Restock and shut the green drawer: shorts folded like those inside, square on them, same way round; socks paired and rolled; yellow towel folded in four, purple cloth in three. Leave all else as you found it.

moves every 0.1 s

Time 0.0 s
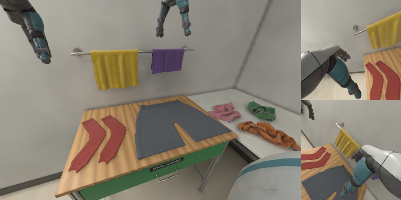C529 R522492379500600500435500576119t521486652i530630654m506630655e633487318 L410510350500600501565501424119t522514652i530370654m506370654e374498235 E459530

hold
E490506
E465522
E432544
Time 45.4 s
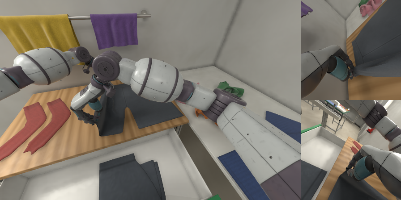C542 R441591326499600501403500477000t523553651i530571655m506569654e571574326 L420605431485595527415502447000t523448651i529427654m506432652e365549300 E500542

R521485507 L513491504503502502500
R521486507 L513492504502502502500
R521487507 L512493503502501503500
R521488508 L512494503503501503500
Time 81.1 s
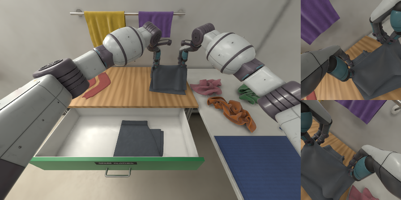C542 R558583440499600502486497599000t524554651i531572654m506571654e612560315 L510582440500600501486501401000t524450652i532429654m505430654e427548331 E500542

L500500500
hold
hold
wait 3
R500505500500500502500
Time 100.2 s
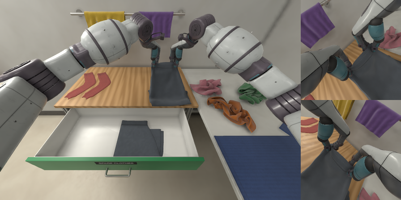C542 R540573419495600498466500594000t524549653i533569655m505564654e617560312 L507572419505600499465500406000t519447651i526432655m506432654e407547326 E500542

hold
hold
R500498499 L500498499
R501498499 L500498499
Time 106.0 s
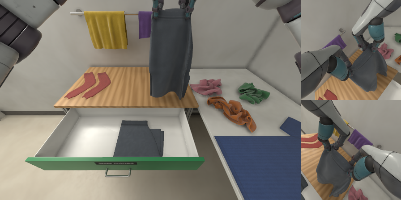C542 R540508401495600498466500594000t524549653i533569655m505564654e614525315 L507507401505600498465500406000t519447651i526432654m506432654e411511324 E500542

B495509500
B491515500
B489521500
B487525499
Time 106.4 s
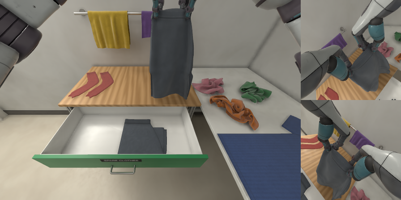C542 R540508401495600498466500594000t524549653i533569655m505564654e615525316 L507507401505600498465500406000t519447651i526432654m506432654e413511325 E500542

B485528499
B483531499
B481534500
B480536500
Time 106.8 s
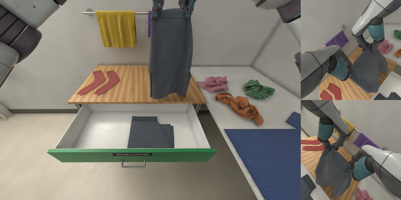C542 R540508401495600498466500594000t524549653i533569655m505564654e615525316 L507507401505600498465500406000t519447651i526432654m506432654e413511325 E500542

B480537499
B480537499
B480537499
B481536500
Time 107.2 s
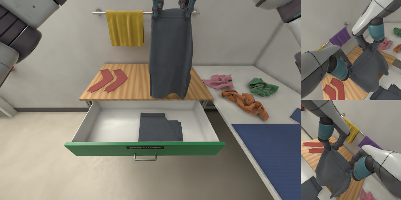C542 R540508401495600498466500594000t524549653i533569655m505564654e616525317 L507507401505600498465500406000t519447651i526432654m506432654e413511325 E500542

B482533500
B483530500
B485527499
B488523499
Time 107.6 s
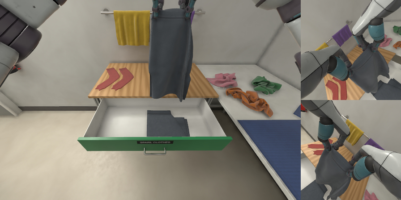C542 R540507401495600498466500594000t524549653i533569655m505564654e615525316 L507507401505600498465500406000t519447651i526432654m506432654e413511325 E500542

B490518499
B493513500
B496507500
hold
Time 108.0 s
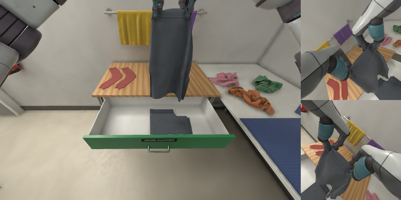C542 R540507401495600498466500594000t524549653i533569655m505564654e614525316 L507507401505600498465500406000t519447651i526432654m506432654e412511325 E500542

hold
hold
hold
L498499499
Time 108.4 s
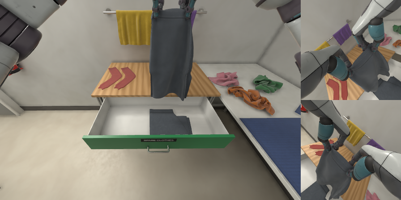C542 R540508401495600498466500594000t524549653i533569655m505564654e613525315 L507507401505600498465500406000t519447651i526432654m506432654e411511324 E500542

hold
hold
hold
hold
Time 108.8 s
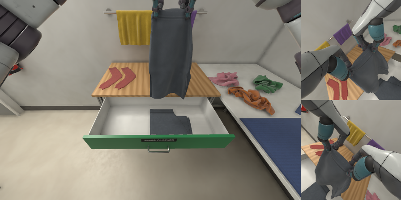C542 R540508401495600498466500594000t524549653i533569655m505564654e614525315 L507507401505600498465500406000t519447651i526432654m506432654e411511324 E500542

hold
hold
hold
hold
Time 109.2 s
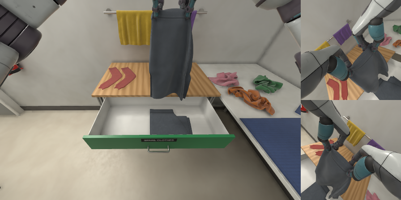C542 R540508401495600498466500594000t524549653i533569655m505564654e614525315 L507507401505600498465500406000t519447651i526432654m506432654e412511324 E500542

hold
hold
hold
hold
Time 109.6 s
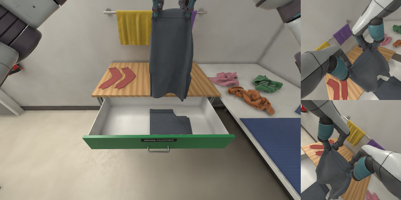C542 R540508401495600498466500594000t524549653i533569655m505564654e614525315 L507507401505600498465500406000t519447651i526432654m506432654e411511324 E500542

hold
hold
hold
hold
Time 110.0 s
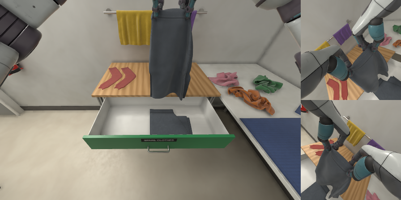C542 R540508401495600498466500594000t524549653i533569655m505564654e614525315 L507507401505600498465500406000t519447651i526432654m506432654e411511324 E500542

hold
hold
hold
hold
